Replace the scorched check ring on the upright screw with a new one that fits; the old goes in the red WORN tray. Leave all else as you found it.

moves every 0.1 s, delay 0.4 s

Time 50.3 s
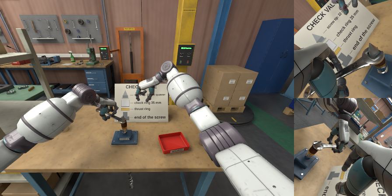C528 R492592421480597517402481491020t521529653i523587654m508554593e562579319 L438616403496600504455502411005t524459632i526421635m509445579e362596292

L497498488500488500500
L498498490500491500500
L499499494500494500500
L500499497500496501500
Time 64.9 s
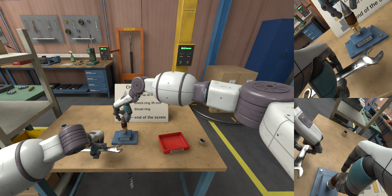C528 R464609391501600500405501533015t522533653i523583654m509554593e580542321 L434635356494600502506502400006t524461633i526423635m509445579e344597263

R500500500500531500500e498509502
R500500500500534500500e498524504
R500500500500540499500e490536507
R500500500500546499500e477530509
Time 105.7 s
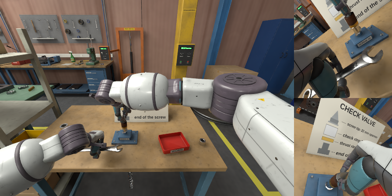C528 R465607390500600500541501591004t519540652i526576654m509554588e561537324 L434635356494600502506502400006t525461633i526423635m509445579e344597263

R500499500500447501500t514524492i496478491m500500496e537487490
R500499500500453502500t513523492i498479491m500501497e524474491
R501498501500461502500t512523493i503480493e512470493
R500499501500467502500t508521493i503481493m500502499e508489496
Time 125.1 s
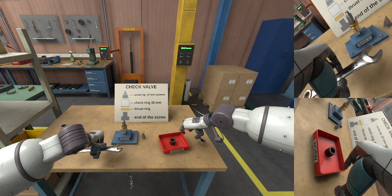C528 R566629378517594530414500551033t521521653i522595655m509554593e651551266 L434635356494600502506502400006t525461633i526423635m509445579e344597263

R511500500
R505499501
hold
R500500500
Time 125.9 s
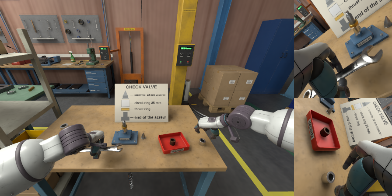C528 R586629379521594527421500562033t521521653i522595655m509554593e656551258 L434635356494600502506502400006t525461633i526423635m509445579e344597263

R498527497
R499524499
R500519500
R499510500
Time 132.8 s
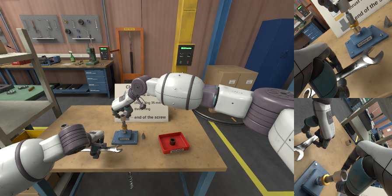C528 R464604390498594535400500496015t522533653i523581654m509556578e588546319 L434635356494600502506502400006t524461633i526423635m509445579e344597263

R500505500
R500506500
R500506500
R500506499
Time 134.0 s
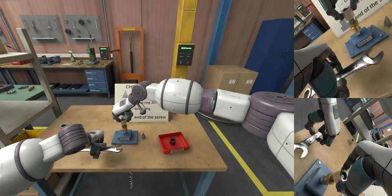C528 R464611390498594535400500496015t522533653i523581654m509556578e588549318 L434635356494600502506502400006t524461633i526423635m509445579e344597263

R501506499
R501506499
R500505499
R500503499
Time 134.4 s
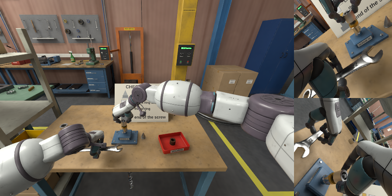C528 R464613390498594535400500496015t522533653i523581654m509556578e587551318 L434635356494600502506502400006t525461633i526423635m509445579e344597263

hold
hold
R500499500
hold
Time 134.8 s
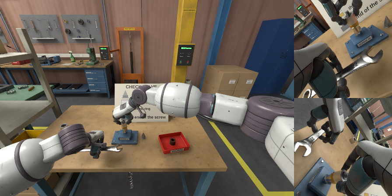C528 R464616390498594535400500496015t521533653i523581654m509556578e587552318 L434635356494600502506502400006t525461633i526423635m509445579e344597263

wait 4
R500500499t502514496i502486496
Rt500503499i500497499
Rt500499500i500501500
hold
hold
Rt500499500i500501500
Rt501497500i500503500
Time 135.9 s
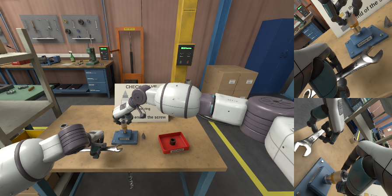C528 R464616390498594535400500496015t521532653i523581654m509556578e587553318 L434635356494600502506502400006t525461633i526423635m509445579e344597263

Rt501492500i499508500m500499505
Ri499509500m500499507
Ri499506500m500500507
Rm499500508
Rm499500507
R501497500
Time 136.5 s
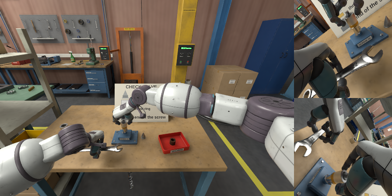C528 R464616390498594535400500496026t522526653i522589655m509555581e587553318 L434635356494600502506502400006t525461633i526423635m509445579e344597263

R501488500
R502479500499499499500t499502501i500497500m500500502
R507474500497496498500t500501501i500498500m500500501
R513475501495493497500t500510499i501489499m500500499
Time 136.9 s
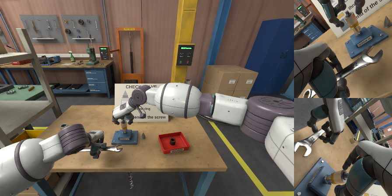C528 R464616390498594535400500496030t522523653i522593655m508555591e587553318 L434635356494600502506502400006t525461633i526423635m509445579e344597263

R521482503493490496500t500502500i500498500m500500501e500495500
R526490503492487496500t500506499i501495499m501500500e498498501
R528494503491486496500t500498500i500503500m500500501
R526497502490486496500
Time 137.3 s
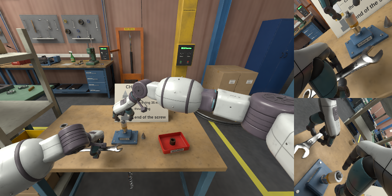C528 R466607390499595532400501492028t521524654i522591655m508554593e588550319 L434635356494600502506502400006t525461633i526423635m509445579e344597263

R522502502491488497500
R519513502493489497500
R520528502493489497500
R521539502493489497500e488519502
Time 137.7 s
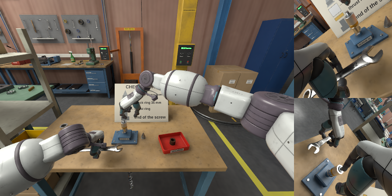C528 R476603390498598522403504474022t522528653i523588654m509554593e588549318 L434635356494600502506502400006t525461633i526423635m509445579e344597263

R521543503493490498500e487520502
R518540502493490498500e486518501
R515534501494492499500e486517502
R511526501496494499500e489513501
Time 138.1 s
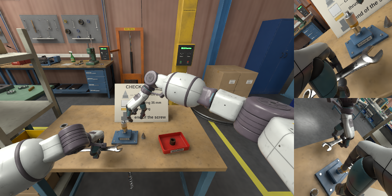C528 R485610391499599511409504459024t522527653i523589654m508554593e585554320 L434635356494600502506502400006t525461633i526423635m509445579e344597263

R508518501498496499500e492508501
R505513499498497499500
R503506500
hold
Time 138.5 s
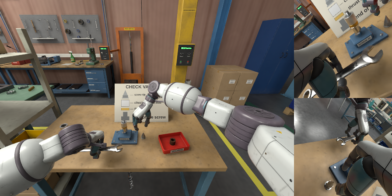C528 R492625391499600502415500447024t522527653i523589654m508554593e579562320 L434635356494600502506502400006t525461633i526423635m509445579e344597263

hold
hold
R499510501t500502500i500499500
R498520502
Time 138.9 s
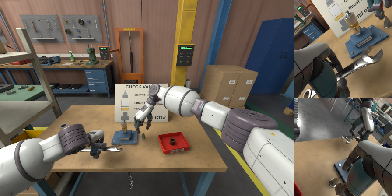C528 R494630391500600500417500444024t522527653i523589654m508554593e577565320 L434635356494600502506502400006t525461633i526423635m509445579e344597263

R498528501t501511498i501490498m500500497
R499527501t500501500i500499500m501500500
R500522500t500505500i500495500m500500499e496508499
R500516499t500512498i501489498m500500497
R500507500t499497501i499502501m500500501
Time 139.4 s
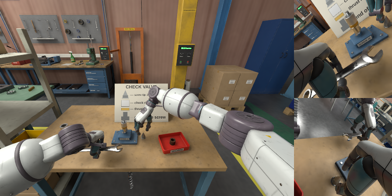C528 R493635391500600500417500444022t522529653i523588654m508554593e575567320 L434635356494600502506502400006t525461633i526423635m509445579e344597263

hold
Rt500490502i499509502
Rt500499500i500500501
Rt500505500i501495500
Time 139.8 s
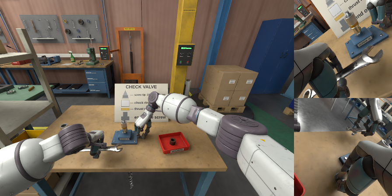C528 R493643391500600500417500444007t522538652i524578653m509554590e573571320 L434635356494600502506502400006t525461633i526423635m509445579e344597263

Rt500507500i501493500
Ri501492499
Rt500504500i501493500
Rt500504500
Rt501505498i501494498
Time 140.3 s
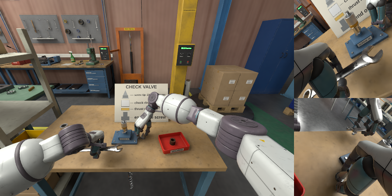C528 R493643391500600500417500444017t521532653i523585655m509554593e573571320 L434635356494600502506502400006t525461633i526423635m509445579e344597263

Rt501516495i502484494m500500497
R501500500t502523492i504477491m500499496
R501497500t503524492i504477491m500500496
R500494500t504527491i505474490m500500496
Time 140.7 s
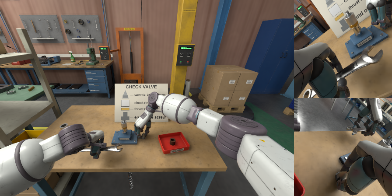C528 R493643391500600500417500444008t521537654i524578656m509554593e573571320 L434635356494600502506502400006t525461633i526423635m509445579e344597263

R500489500t505528490i504473489m500500496
R500486500t505527490m500500496
R500486500t506526491i503475490m500500496
R500489499500499500500t506525491i504477491m500500496
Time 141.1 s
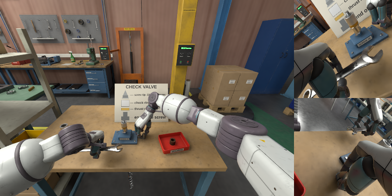C528 R493643391500600500417500444004t520540652i524576654m509554589e573571320 L434635356494600502506502400006t525461633i526423635m509445579e344597263

Rt507523492i504478492m500500496
R500498500t507522493i504479493m500501497
Rt506521493i503480493m500501498
Rt505520494m500501499
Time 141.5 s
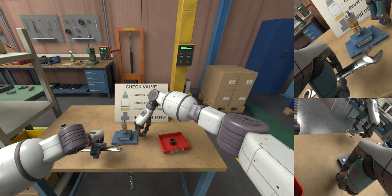C528 R493639392500600500417500444004t519540652i524575654m509554584e574569320 L434635356494600502506502400006t525461633i526423635m509445579e344597263

R500498500t504518494i502482493m500501499
R498490500i503482494
R496479499500498500500i503483494e499487503
R490466499500494500500t504520494i503481494e491479506
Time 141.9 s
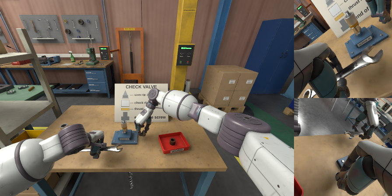C528 R493637391500600500417500444005t521540653i524576655m509555579e574569320 L434635356494600502506502400006t525461633i526423635m509445579e344597263

R483457499500491500500t504521493i503480493e482475507
R478452499500489500500t505522493i504479492
R476451499500488499500t505521493
R475452498500487499500i503480493
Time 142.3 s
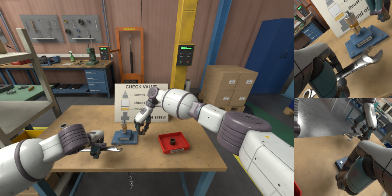C528 R492633391500600500418500443006t521539653i524576654m509556579e574567320 L434635356494600502506502400006t525461633i526423635m509445579e344597263

R474454498500486499500e461472505
R474465498500486500500t504522493i502479493e457476505
R473477499500486500500e453483502
R472490499500486499500e447491500
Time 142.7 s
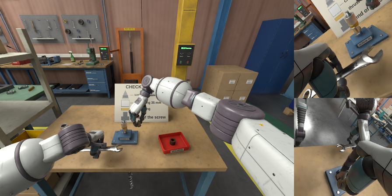C528 R485615391500600500427500432005t521539653i525575654m509556579e565557323 L434635356494600502506502400006t525461633i526423635m509445579e344597263

R471498499500485499500t504520494i503480493e444493497
R475508499500487499500t504519494i503482493e449499494
R482514499500491499500t504518495i503483494e461504494
R491515500t504517495e478505496
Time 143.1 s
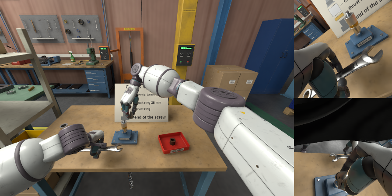C528 R474600391499600500442500419005t521540653i524576655m509556579e549548325 L434635356494600502506502400006t525461633i526423635m509445579e344597263

R497514499501498500500t504519494i503482494
R501508500
hold
R500500500
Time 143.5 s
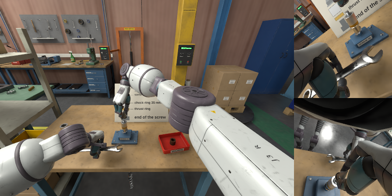C528 R465601390500600500457499410006t522539653i524576654m509556579e529547324 L434635356494600502506502400006t525461633i526423635m509445579e345597263

hold
hold
hold
R500500500
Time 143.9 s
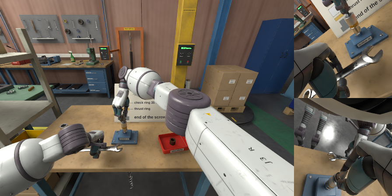C528 R464605390500600500458500409006t522539653i524576654m509556579e527548323 L434635356494600502506502400006t525461633i526423635m509445579e344597263

R498501500
R497502500
R498503500 Lt501491497
R499503500
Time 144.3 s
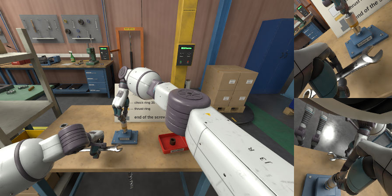C528 R464605390500600500458500409006t522539653i524576654m509556579e528549323 L434635356494600502506502400006t525461633i526423635m509445579e344597263

R500503500
R501505500
R501506500t504520494i503481493
R500499500
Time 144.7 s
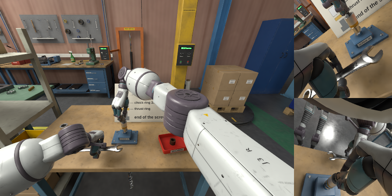C528 R463606390500600500458500409006t522539653i524576654m509556579e526549323 L434635356494600502506502400006t525461633i526423635m509445579e344597263

hold
hold
R501501500
hold
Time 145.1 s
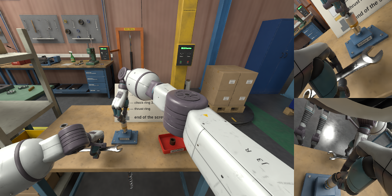C528 R463606391500600501458501409005t521540653i524576654m509556579e526549323 L434635356494600502506502400006t525461633i526423635m509445579e344597264

hold
R500501501
R500501502
R500501501
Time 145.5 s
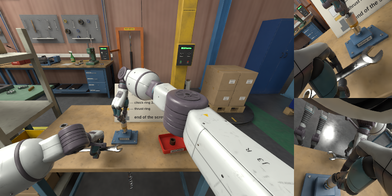C528 R463606390500600500458500409006t522539653i524576654m509556579e526549323 L434635356494600502506502400006t525461633i526423635m509445579e344597263

R500501500
R500501499t503521493i503480493
R500501498
R501502498499500500500
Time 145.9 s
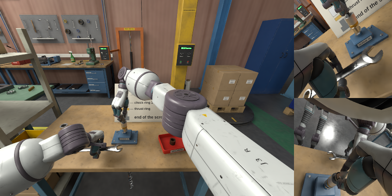C528 R463606391500600500458500409006t522539653i524576654m509556579e525549323 L434635356494600502506502400006t525461633i526423635m509445579e344597263

hold
R501502500
R502502501
hold
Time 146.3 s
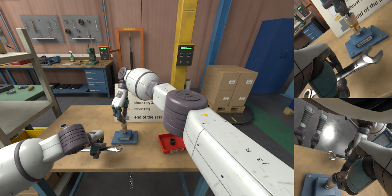C528 R463606390500600500458500409005t521539653i524576654m509556579e526549323 L434635356494600502506502400006t525461633i526423635m509445579e344597263

R501502502
R500503502
R499503502
R498502500
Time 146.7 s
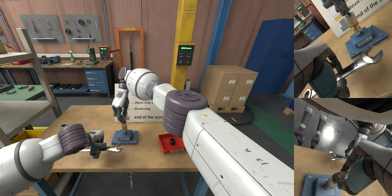C528 R463606390500600500458500409005t521540652i524576654m509556579e526549323 L434635356494600502506502400006t525461633i526423635m509445579e344597263

R498501499
hold
R498501499
hold
